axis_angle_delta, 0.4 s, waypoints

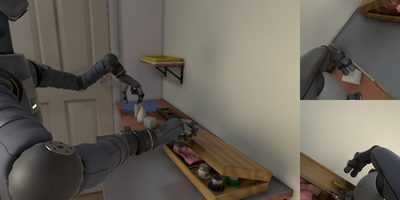R 614 -218 911, 82 6 -56, 56 4 83, 32, tips 15 23 125, 24 70 125, 6 70 125, -10 40 66, -21 39 60. L 513 192 936, 0 0 -100, -93 38 0, 40, tips 15 -19 124, 23 -74 125, 6 -74 125, -10 -40 66, -21 -39 59. Base. Camera 307 -790 1216, 28 92 -26, 96 -29 0

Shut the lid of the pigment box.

right position: -1.0 -0.1 -4.3; rotation: -0.08 1.00 0.00 3.3; gripper: 3.0; thumb: 0.0 0.2 0.0; index: 0.0 0.0 0.0; middle: 0.0 0.0 0.0; ring: 0.0 0.0 0.0; little: 0.0 0.0 0.0
left position: 0.0 0.0 0.0; gripper: 4.0; thumb: 0.0 0.0 0.0; index: 0.0 0.0 0.0; middle: 0.0 0.0 0.0; ring: 0.0 0.0 -0.1; little: -0.1 0.0 0.0
base: 0.0 0.0 0.0
